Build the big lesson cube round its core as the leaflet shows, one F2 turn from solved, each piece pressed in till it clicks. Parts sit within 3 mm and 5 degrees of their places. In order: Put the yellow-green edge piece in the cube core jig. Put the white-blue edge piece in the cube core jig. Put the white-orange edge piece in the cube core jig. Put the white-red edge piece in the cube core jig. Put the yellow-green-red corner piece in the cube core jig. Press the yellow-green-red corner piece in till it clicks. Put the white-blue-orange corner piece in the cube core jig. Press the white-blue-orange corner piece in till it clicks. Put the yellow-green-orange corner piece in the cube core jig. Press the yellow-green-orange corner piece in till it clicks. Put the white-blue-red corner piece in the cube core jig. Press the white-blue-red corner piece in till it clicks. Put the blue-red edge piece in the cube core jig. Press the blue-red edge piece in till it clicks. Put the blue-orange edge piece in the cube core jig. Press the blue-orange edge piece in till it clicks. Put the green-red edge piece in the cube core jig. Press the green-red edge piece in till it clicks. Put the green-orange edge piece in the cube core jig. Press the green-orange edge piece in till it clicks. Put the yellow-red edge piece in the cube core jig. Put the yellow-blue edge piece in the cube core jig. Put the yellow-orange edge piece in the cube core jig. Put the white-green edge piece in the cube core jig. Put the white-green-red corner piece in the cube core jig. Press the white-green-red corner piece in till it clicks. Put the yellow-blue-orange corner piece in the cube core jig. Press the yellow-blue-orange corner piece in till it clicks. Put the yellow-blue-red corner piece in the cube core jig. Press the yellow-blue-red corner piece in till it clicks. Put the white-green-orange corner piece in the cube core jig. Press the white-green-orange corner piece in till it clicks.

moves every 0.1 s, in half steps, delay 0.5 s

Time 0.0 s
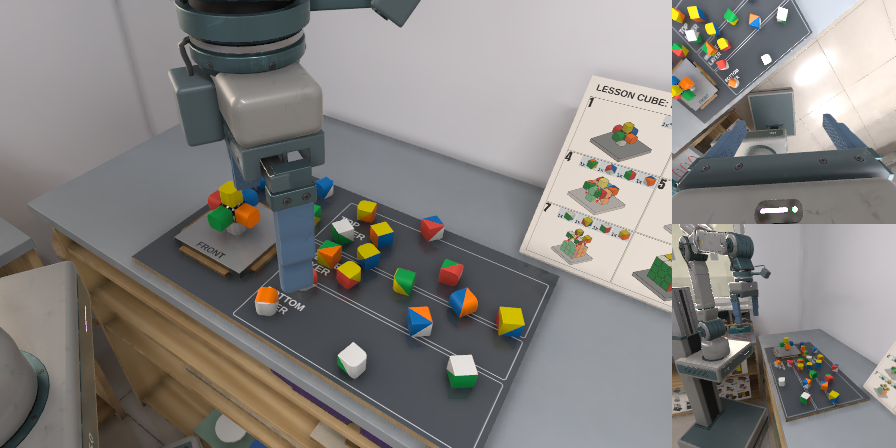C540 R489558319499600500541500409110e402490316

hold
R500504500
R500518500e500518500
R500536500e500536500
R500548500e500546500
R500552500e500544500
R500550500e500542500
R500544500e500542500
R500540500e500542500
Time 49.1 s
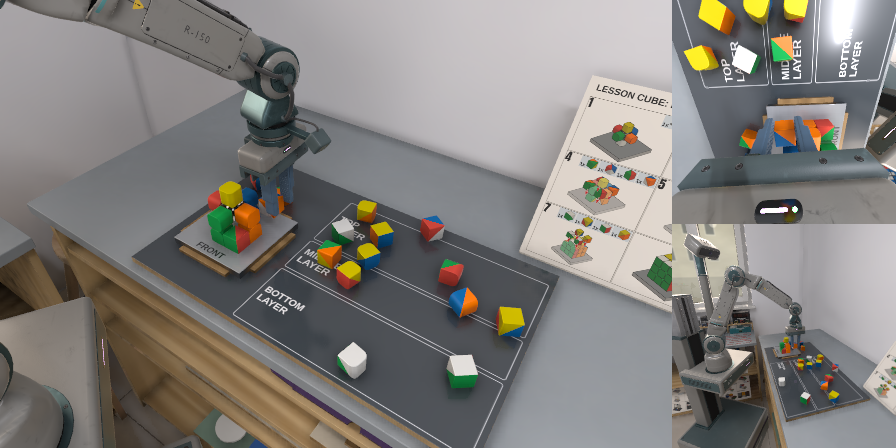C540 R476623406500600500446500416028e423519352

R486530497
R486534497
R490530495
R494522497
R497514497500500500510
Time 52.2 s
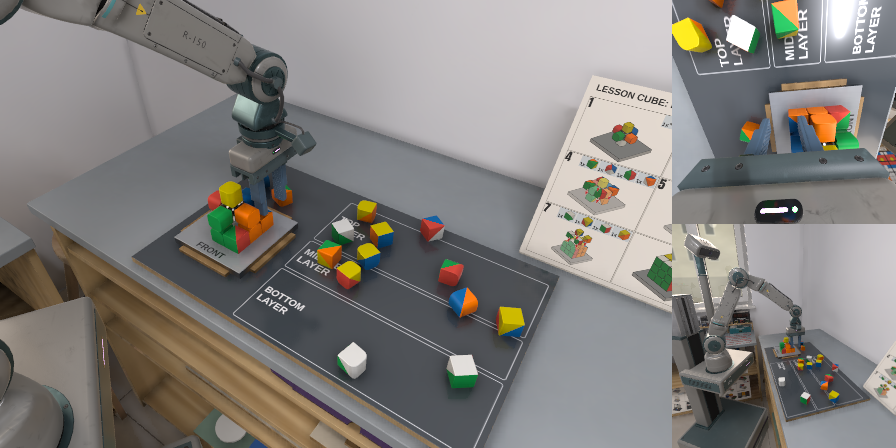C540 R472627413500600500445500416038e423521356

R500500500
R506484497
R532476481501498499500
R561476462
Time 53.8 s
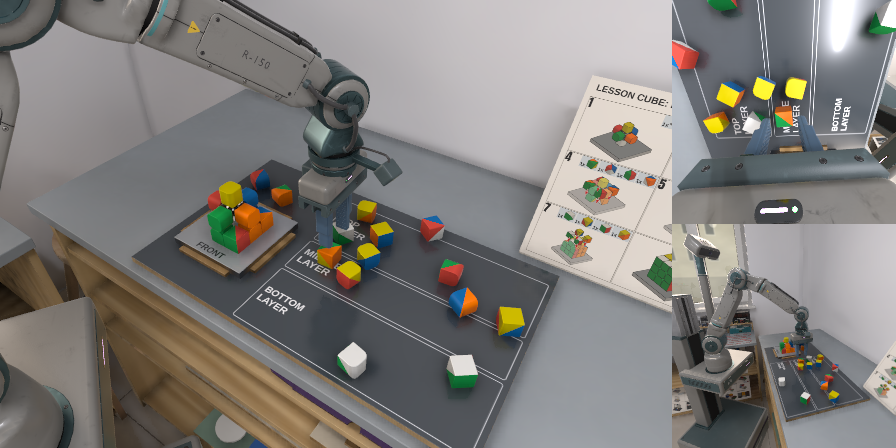C540 R500625390500600500449500414038e434523350

R501542504500498500500
R501532501
R500520500
R499514501
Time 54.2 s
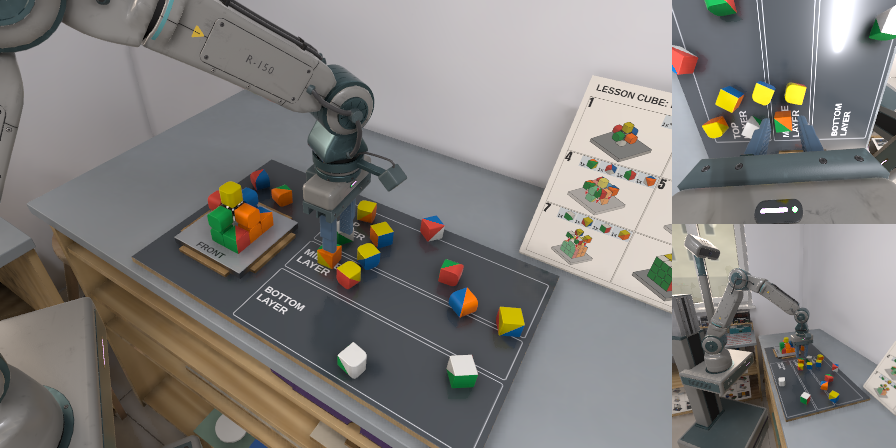C540 R501625389500600500449500414038e435523351

hold
R500502500
R500500500500500500461
hold
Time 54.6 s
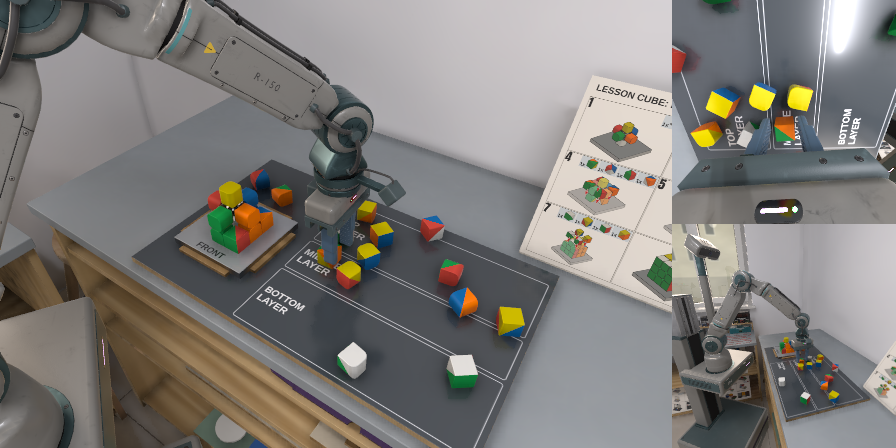C540 R501632390500600500450500413038e437525353

R500500500
hold
hold
hold
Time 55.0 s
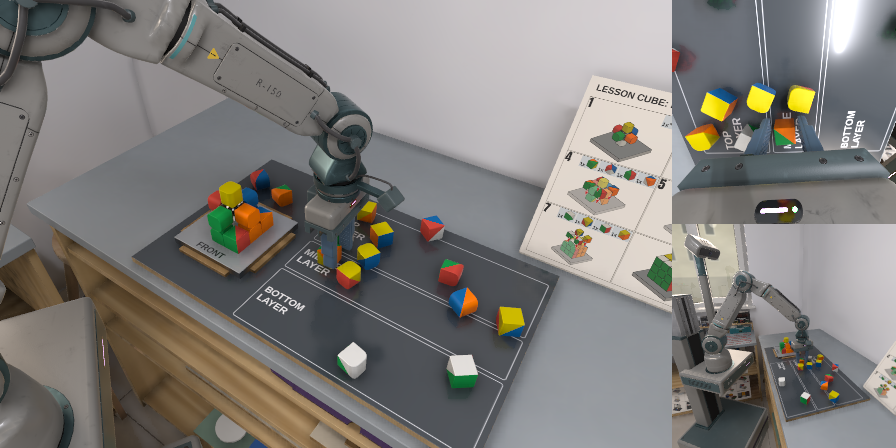C540 R501635390500600500450500413038e438526354

R500472500500496500500
R497440500500486500500
R490408501500454500500
R479396504499422499500
R459398506499408499500
R439410511499406501500
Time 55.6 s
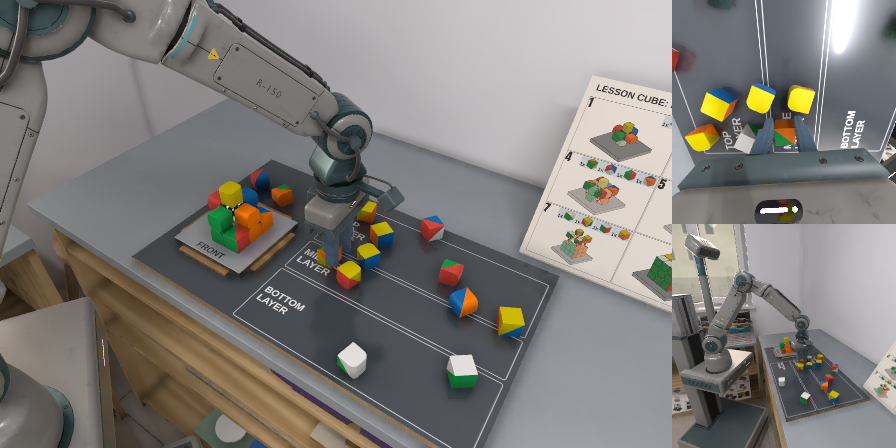C540 R501635390500600500450500413028e438526354

R423430515499404501500
R410450519499404501500
R399470521500404500500
R395484522500404500500
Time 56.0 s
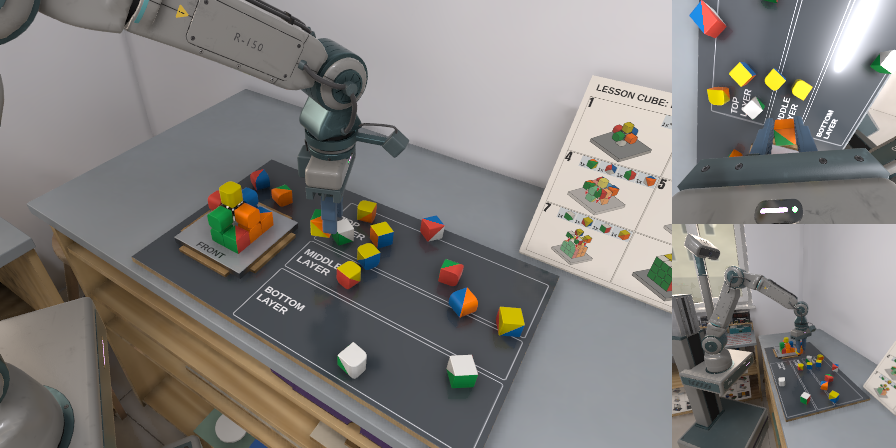C540 R498615391501600500489500401028e432521347

R392498522497404500500
R392510525497404500500
R396522527500404500500
R402532524501404501500
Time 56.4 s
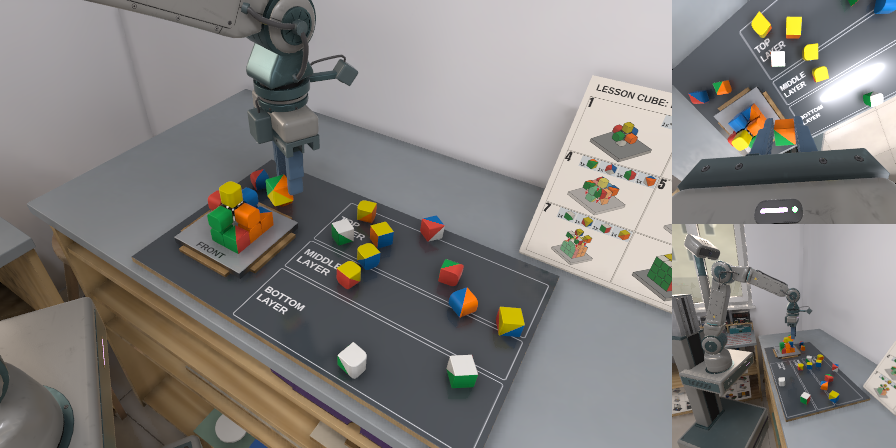C540 R481601394500600500556500417028e421515337

R410542524500404500500
R421552527500404500500
R444560525500404500500
R467566523500408500500
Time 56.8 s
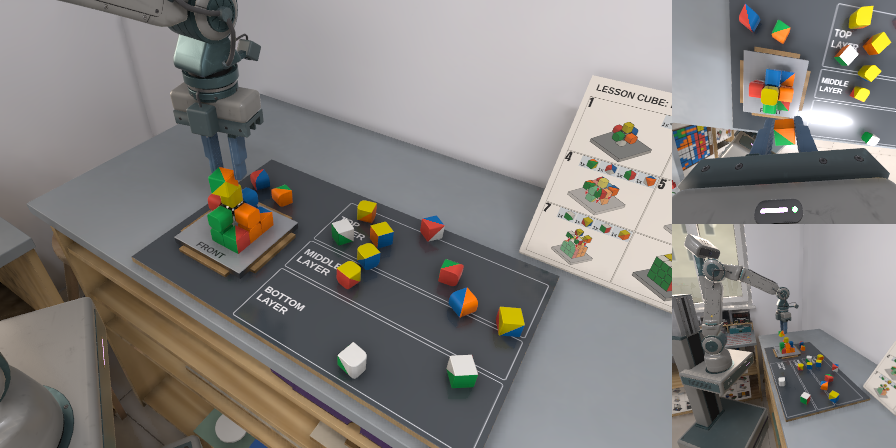C540 R460601398501600500594499466028e412512331

R492558518500424500500
R511542512500442500500
R514522503500468500500
hold
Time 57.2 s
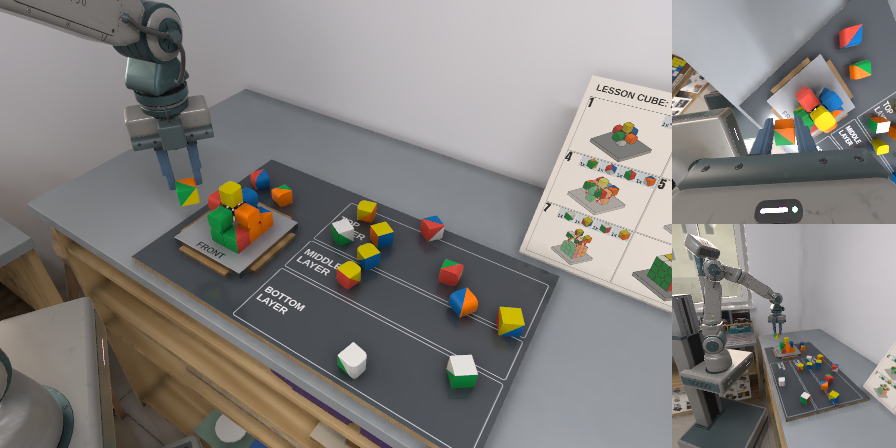C540 R440611404500600500590500544028e409511331

hold
hold
R507516502500498500500
R513532502
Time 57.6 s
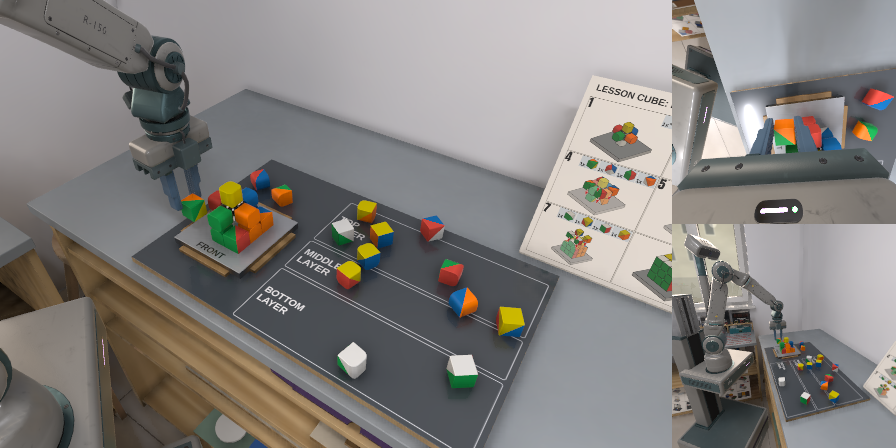C540 R439622407500600500557500582028e414513338

R514536503
R510530502
R507522502
R504514502500500500510
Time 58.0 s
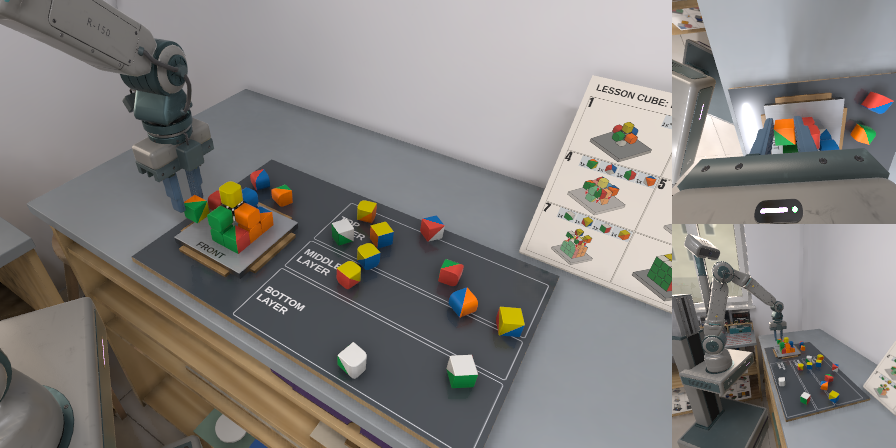C540 R439623407500600500555500583028e414514339

R501506501
hold
hold
hold
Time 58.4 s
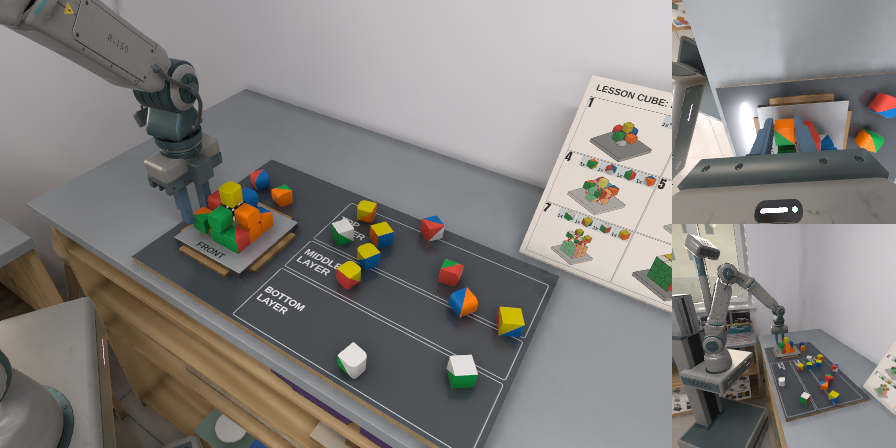C540 R441630408500600500554500584028e418515343

hold
R490498504
R479498504
R473498489
R477500472
R492500469
